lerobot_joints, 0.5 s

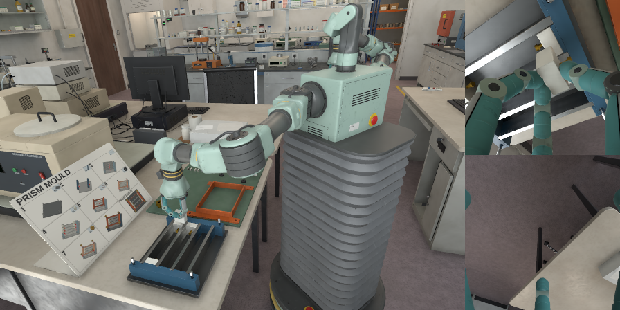R joints 107 66 -65 134 -114 147 153, 284 -299 373, 0 0 -100, 72 70 0, 142, tips 0 -82 147, 71 41 147, -71 41 147. L joints 92 121 -105 109 -123 89 -88, 147 636 111, 5 3 -100, 64 -77 1, 11, tips 0 28 146, 5 -3 145, -6 -3 145. Torso joints 350. Base. Camera -598 861 692, 76 -47 -44, -55 -84 -6
{"right_j1.pos": 107.0, "right_j2.pos": 65.9, "right_j3.pos": -64.9, "right_j4.pos": 134.2, "right_j5.pos": -114.0, "right_j6.pos": 147.2, "right_j7.pos": 153.4, "right_grip.pos": 100, "right_thumb_x.pos": 0.0, "right_thumb_y.pos": -81.8, "right_thumb_z.pos": 146.7, "right_index_x.pos": 70.7, "right_index_y.pos": 40.8, "right_index_z.pos": 146.7, "right_middle_x.pos": -70.7, "right_middle_y.pos": 40.8, "right_middle_z.pos": 146.7, "left_j1.pos": 92.0, "left_j2.pos": 121.4, "left_j3.pos": -105.3, "left_j4.pos": 108.9, "left_j5.pos": -122.7, "left_j6.pos": 88.5, "left_j7.pos": -88.0, "left_grip.pos": 8, "left_thumb_x.pos": 0.0, "left_thumb_y.pos": 27.5, "left_thumb_z.pos": 146.2, "left_index_x.pos": 5.4, "left_index_y.pos": -3.3, "left_index_z.pos": 144.7, "left_middle_x.pos": -5.7, "left_middle_y.pos": -3.4, "left_middle_z.pos": 144.7, "t1.pos": 350.4, "forward.pos": 0.0, "left.pos": 0.0, "turn_left.pos": 0.0}

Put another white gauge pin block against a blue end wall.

{"right_j1.pos": 107.1, "right_j2.pos": 65.8, "right_j3.pos": -65.0, "right_j4.pos": 134.0, "right_j5.pos": -114.2, "right_j6.pos": 147.4, "right_j7.pos": 153.2, "right_grip.pos": 100, "right_thumb_x.pos": 0.0, "right_thumb_y.pos": -81.8, "right_thumb_z.pos": 146.7, "right_index_x.pos": 70.7, "right_index_y.pos": 40.8, "right_index_z.pos": 146.8, "right_middle_x.pos": -70.7, "right_middle_y.pos": 40.8, "right_middle_z.pos": 146.8, "left_j1.pos": 89.8, "left_j2.pos": 130.0, "left_j3.pos": -103.8, "left_j4.pos": 91.1, "left_j5.pos": -114.6, "left_j6.pos": 84.6, "left_j7.pos": -113.9, "left_grip.pos": 5, "left_thumb_x.pos": 0.0, "left_thumb_y.pos": 12.9, "left_thumb_z.pos": 140.5, "left_index_x.pos": -9.6, "left_index_y.pos": 5.4, "left_index_z.pos": 134.4, "left_middle_x.pos": 9.3, "left_middle_y.pos": 5.3, "left_middle_z.pos": 134.5, "t1.pos": 349.6, "forward.pos": 0.0, "left.pos": 0.0, "turn_left.pos": 0.0}
